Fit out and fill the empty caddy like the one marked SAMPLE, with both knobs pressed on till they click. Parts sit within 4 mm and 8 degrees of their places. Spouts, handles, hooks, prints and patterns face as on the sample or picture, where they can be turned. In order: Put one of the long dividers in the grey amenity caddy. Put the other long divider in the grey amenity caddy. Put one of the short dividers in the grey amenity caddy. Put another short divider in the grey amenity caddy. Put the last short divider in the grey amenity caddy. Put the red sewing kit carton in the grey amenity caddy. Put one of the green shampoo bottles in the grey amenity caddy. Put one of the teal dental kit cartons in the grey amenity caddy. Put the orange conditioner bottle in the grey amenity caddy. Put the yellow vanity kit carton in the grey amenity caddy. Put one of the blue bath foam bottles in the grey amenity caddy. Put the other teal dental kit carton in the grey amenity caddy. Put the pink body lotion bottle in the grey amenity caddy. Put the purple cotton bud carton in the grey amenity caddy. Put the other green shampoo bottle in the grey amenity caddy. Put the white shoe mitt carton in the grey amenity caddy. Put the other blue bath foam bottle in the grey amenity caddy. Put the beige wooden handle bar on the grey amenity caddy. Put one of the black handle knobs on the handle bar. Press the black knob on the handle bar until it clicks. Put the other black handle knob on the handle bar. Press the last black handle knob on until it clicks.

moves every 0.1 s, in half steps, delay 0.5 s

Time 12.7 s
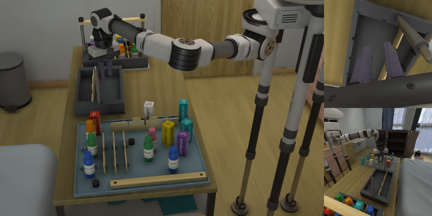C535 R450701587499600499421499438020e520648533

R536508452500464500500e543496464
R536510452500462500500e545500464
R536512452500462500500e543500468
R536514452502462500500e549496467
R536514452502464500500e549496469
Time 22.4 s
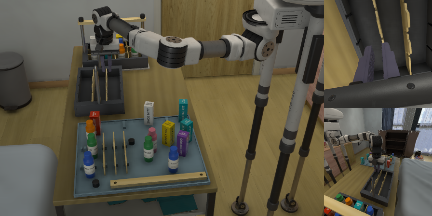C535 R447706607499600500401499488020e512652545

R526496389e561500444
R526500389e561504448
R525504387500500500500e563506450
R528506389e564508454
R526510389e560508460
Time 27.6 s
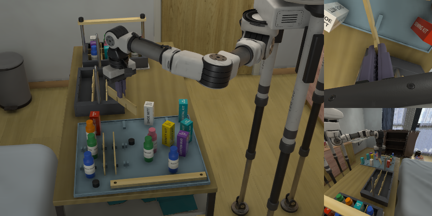C535 R465705561501600499427500432003e542651513

R460496548500462500500e462490544
R460498546500460502500e464494544
R458500546500460502500e464498546
R458502544500462500500e464502548
R460508542500462500500e466504547
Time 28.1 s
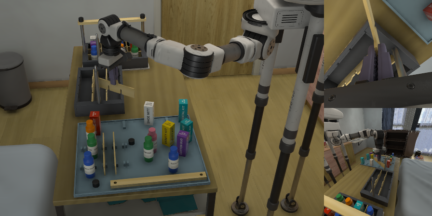C535 R456702579501600499455499411003e529648524

R462516540500462502500e472504543
R469530531500466502500
R476540522500474500500
R485544513500486500500
R493540507500494500500
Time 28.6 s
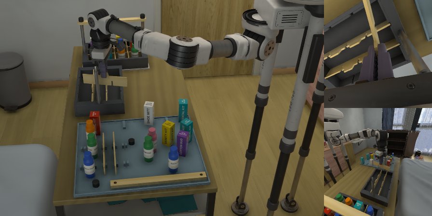C535 R445702591501600499489499401003e518647536

R498524500
R500508500
hold
hold
R500504500
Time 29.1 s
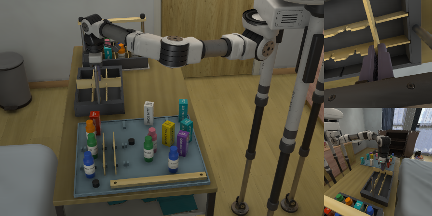C535 R439711597500600499512499401003e512651545

R500510500502502502500
R500516500
R500518500
R500526500
R500532500
R500536500e496512502
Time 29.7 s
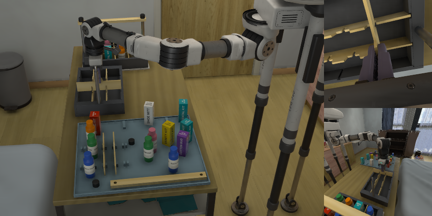C535 R439714597500600499512499401003e511653545

R500534500
R500530500
R500524500
R500512500
R500504500
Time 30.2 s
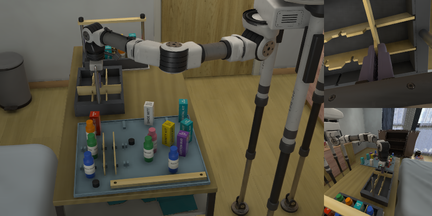C535 R439719597500600500511500401003e511656544

hold
hold
R500502500500500500511
hold
hold
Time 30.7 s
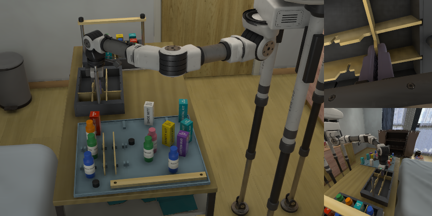C535 R439726597500600500511500401003e511659544

hold
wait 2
R500488500
R500468500
R504440500500502500500e502466500
R512418501500508500500e508454495
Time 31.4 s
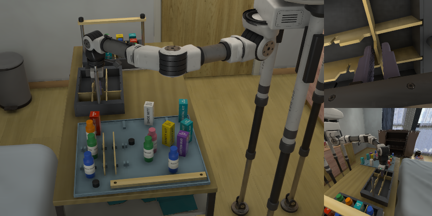C535 R439726597500600500511500401014e511659544

R524410496500518500506e517452484
R535418485500530500500e525456471
R541436470500538500500
R540458454500540500500
R532476441500538498500
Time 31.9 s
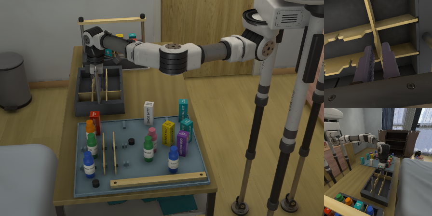C535 R439720597500600500511500401014e511656544

R528488431500538498500
R523498423500540498500e543500450
R520504418500540500500
R516506416500538500500
R514508416500538500500
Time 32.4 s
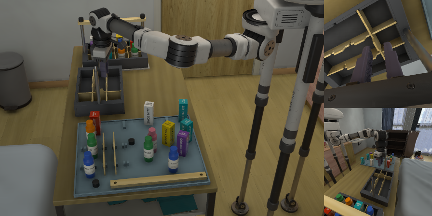C535 R448702591499600500485500401020e518647535

R512508412498538500500e541508462
R512508412498540500500e539506466
R512510412500540500500e539508468
R512512412500540500500e537512470
R510512411498538500500e538510472
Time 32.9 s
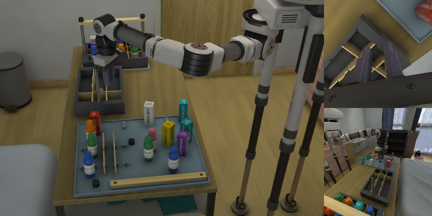C535 R454701572500600500451500413020e529648523

R510510413498538500500
R510512413500540500500
R510514413500540500500
R510518413500540500500e527510483
R510522413500540500500e525508486
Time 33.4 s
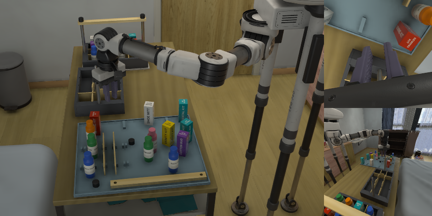C535 R458703549500600500424500435020e540651514

R508532421498534500500
R506546439498528500500
R504552461500518500500
R502548482500508500500
R501534494
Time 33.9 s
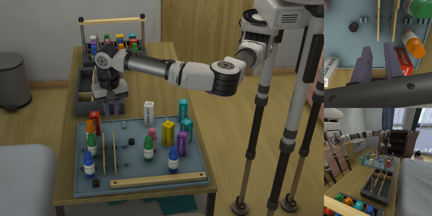C535 R461707526500600500406500465020e548655508

R500516500
hold
hold
hold
R500510500
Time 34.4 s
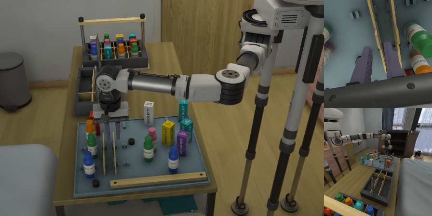C535 R463718512500600500401500486020e552661506

R500520502
R500530502500502500500e500506500
R500532500e500510498
R500528500e500512500
R500520500
R500510500
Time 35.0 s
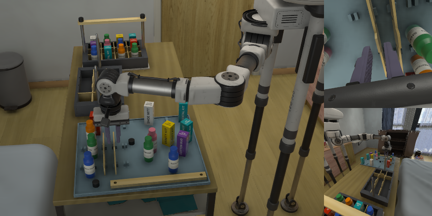C535 R463720512500600499401500486020e552662506

hold
hold
R500500500500500500480
hold
hold
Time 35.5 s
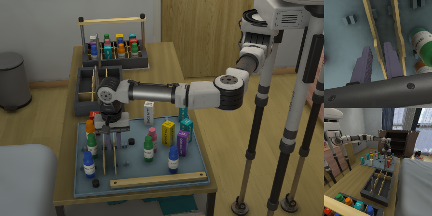C535 R463727513500600500401500487020e552665506

hold
hold
hold
R500498500
R500480500
R498458500500498500500
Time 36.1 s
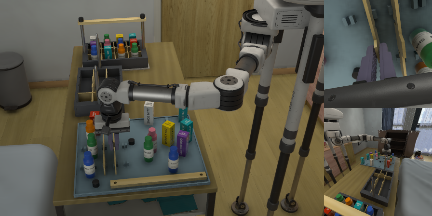C535 R463728513500600500401500487004e552665506

R497434508500496500500
R496418520500492500500e496458504
R492410539500484500500e489450509
R487410557500474500500e477448516
R483414572500468500500e468450523
R482420580500466500500e464454528
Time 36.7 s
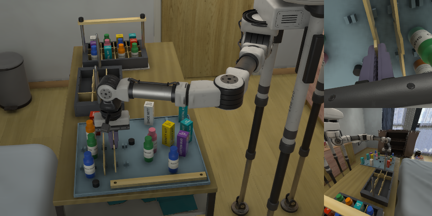C535 R462724513500600499401500486003e552664506

R482424584500464500500e465458530
R480428586502462500500e461458534
R480428588502462500500e459458538
R480432588500462500500e460460542
R481436590500460500500e460460546
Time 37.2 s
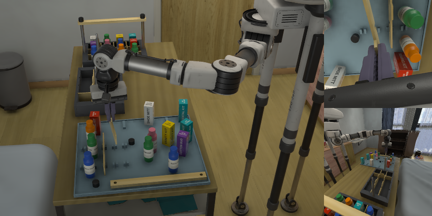C535 R460702524500600499405500469003e548652509

R481438590500460500500e459460550
R481446592500460500500e457464554
R481458594500460500500e461470554
R483476596500462500500e461478554
R483492596502462500500e463486552
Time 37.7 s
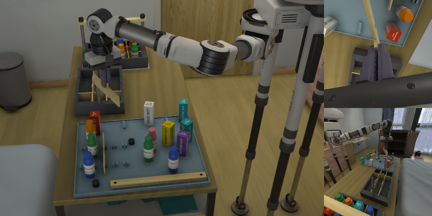C535 R454683546500600499420500439003e538641518

R483516594502460500500e462500548
R481538590500460500500e464508546
R478558586500462500500e464518544
R478570582500462500500
R479580578500462502500
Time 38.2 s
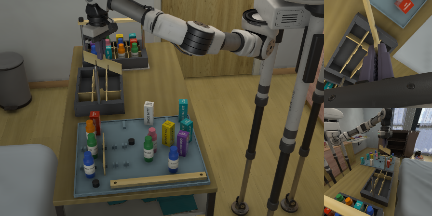C535 R449670570500600499447499415003e527632532

R479584574500464502500
R478588568502466500500e470534541
R480590562500468500500e470538543
R484584548500476502500e477540530
R491576531500484502500e482538520
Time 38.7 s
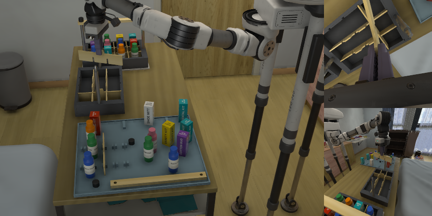C535 R443681594501600499479499402003e517635544

R495560515e491530507
R499546506e494522503
R500524502500500500500
R500508500
hold
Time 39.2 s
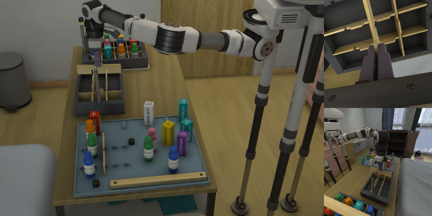C535 R438703611500600499508499400003e508645555

hold
R500504498
R498510496502498500500
R498514498
R498518498
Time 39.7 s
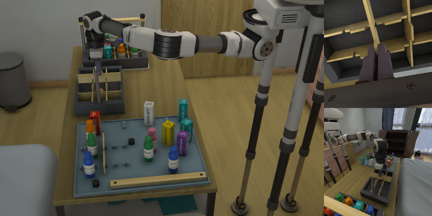C535 R437713612500600499512499401003e507650556

R500524500
R500532500
R500536500
R500536500
R500530500e498510502
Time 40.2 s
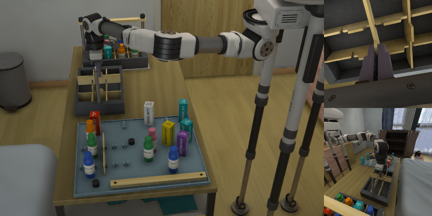C535 R437715612500600500512500401003e507651555

R500522500e496506504
R500512500e498504502
Re500500500
hold
hold
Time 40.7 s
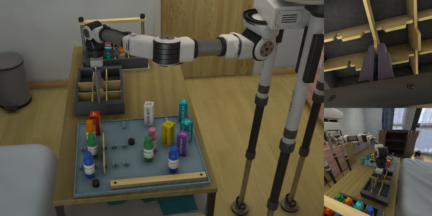C535 R437724612500600500512500401003e506655555

R500500500500500500511
hold
hold
hold
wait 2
R500496500
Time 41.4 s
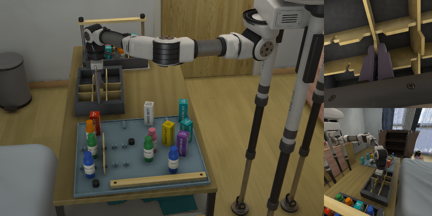C535 R437726612500600500512500401003e506656556

R500480500
R500458498500502500500
R507434489500506500500
R516424476500514500506
R528426455500526500500e526458455
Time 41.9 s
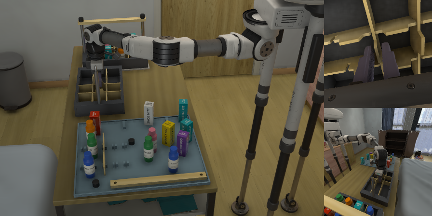C535 R437726612500600500512500401014e506656556

R538438440500534500500e536458440
R542450432500538500500
R541460430500540498500
R537472428500540498500
R533480428500538500500e543488444
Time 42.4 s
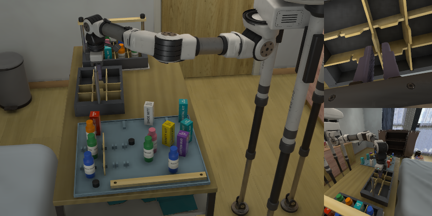C535 R438714610500600500507500400014e508651553

R527488425498538500500e543492448
R521496424498538500500e542498452
R513504422500540498500e538508456
R507506421500540498500
R502506419500538500500
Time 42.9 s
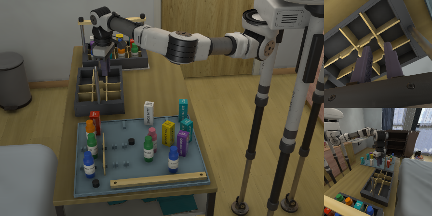C535 R449702593500600500474500403020e519644536

R498508420500538500500
R496512418500540500500e526512473
R494512418498540500500e524508478
R494512418498538500500e526512477
R494514420500538500500e520518480
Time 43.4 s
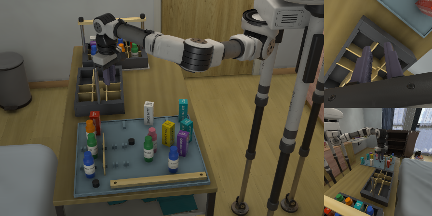C535 R454701573500600500442500418020e529644524

R494516420500540500500e518516482
R492518420500540500500e519516484
R492522418500540500500e515518487
R492530420500538500500e511520489
R494542434498532500500
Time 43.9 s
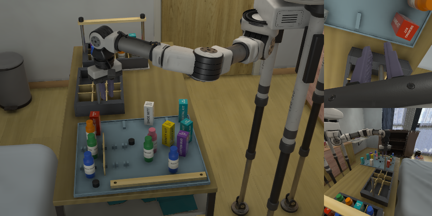C535 R454703552500600499418500443020e536648517

R495550452498524500500
R498550474
R499542490500504502500
R500524498
R500508500
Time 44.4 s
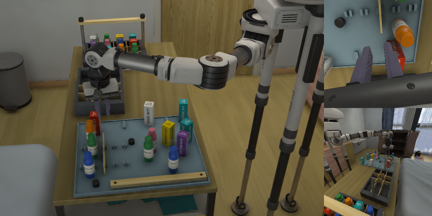C535 R452709531501600500403501475020e540653513

hold
hold
R500514502
R500528502
R500540500e498514500
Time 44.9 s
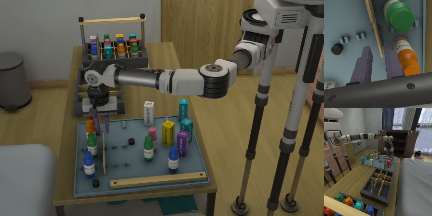C535 R452720524500600500401500486020e541659512

R498542500
R500536500
R500528500
R500514500
R500504500
hold
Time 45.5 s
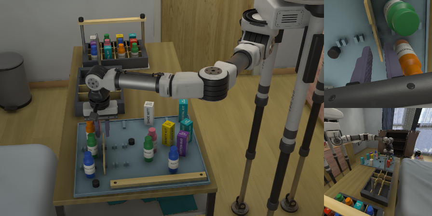C535 R452725525500600500401500486020e541662512

R500500500500500500480
hold
hold
hold
hold
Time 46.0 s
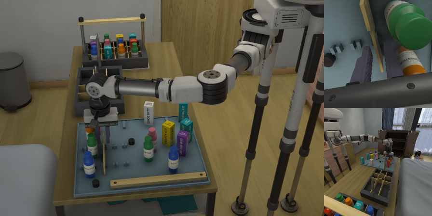C535 R452730525500600500401500486020e540664512

hold
R500496500
R500480500
R500458500
R501432506500498500500e496462502
R497414514500492500500e493452507
R493404533500484498500e491450513
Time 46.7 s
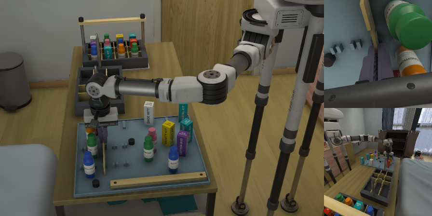C535 R452730525500600500401500486003e540664512

R491402549500476498500e484450520
R486406566500470500500e476450526
R483414574500466500500e471452533
R482420580500464500500e464454540
R480424584500462500500e462458544
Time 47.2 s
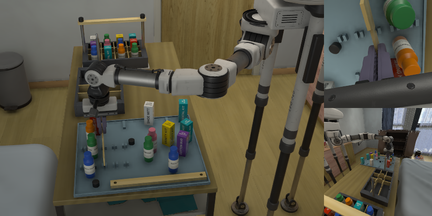C535 R451718526500600500401500484003e540658513

R478428588500462500500e461460550
R477432591500462500500e459462556
R477438591500460500500e460464560
R477444593500460500500e460468564
R477454595500460500500e460474566
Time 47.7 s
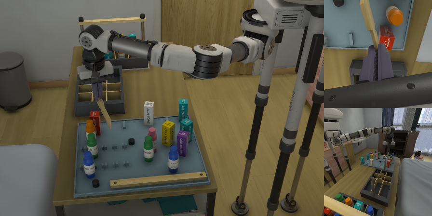C535 R447694542500600499409500458003e534645520

R475466595500460500500e462480568
R475488595500460500500e464490566
R475508595500462500500e466502564
R475530595500462502500e464514560
R473548593500460502500e466522560
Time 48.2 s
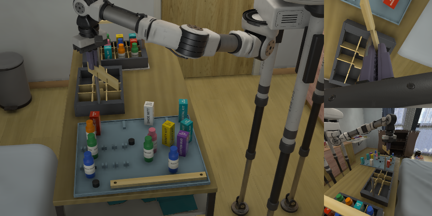C535 R441677566500600499430500429003e523635534

R472562589500460500500e468528561
R472568587500462500500e466534566
R472574585500464500500e470538567
R474578583500464502500
R475580579500466502500
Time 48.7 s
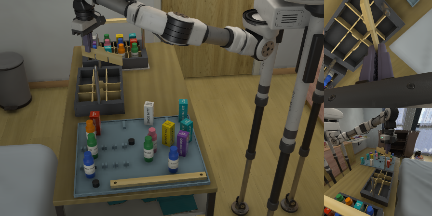C535 R434675591500600499459499409003e513634552

R477582573500470500500
R481580556500476500500
R486574540500482502500
R492558519e494528517
R499544508e498518502
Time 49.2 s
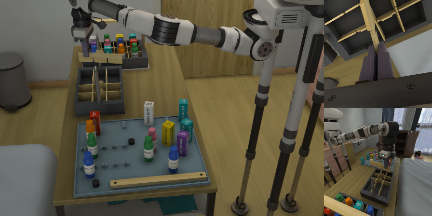C535 R426693613500600499492499400003e504643569

R500524500502500500500e500508496
hold
hold
hold
hold
